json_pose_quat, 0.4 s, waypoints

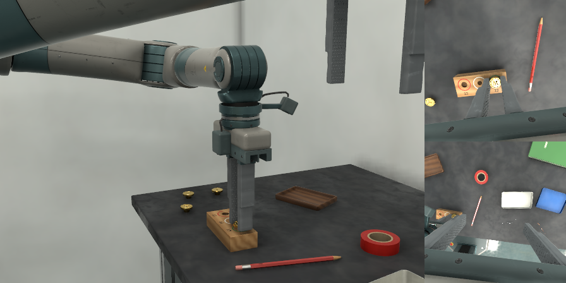R 626 -273 295, 0 0 -100, 0 -100 0, 128. L 534 -79 44, 0 0 -100, 0 -100 0, 23. Camera 222 -740 350, 36 91 -22, 93 -37 -2
{"right": {"position": [0.626, -0.273, 0.295], "rotation": [0.001, -1.000, 0.001, 0.001], "gripper": 0.128}, "left": {"position": [0.534, -0.079, 0.044], "rotation": [0.002, -1.000, 0.000, 0.000], "gripper": 0.023}}

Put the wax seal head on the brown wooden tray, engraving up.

{"right": {"position": [0.626, -0.273, 0.296], "rotation": [0.000, -1.000, 0.001, 0.000]}, "left": {"position": [0.568, -0.058, 0.072], "rotation": [0.001, -1.000, 0.000, 0.000], "gripper": 0.000}}
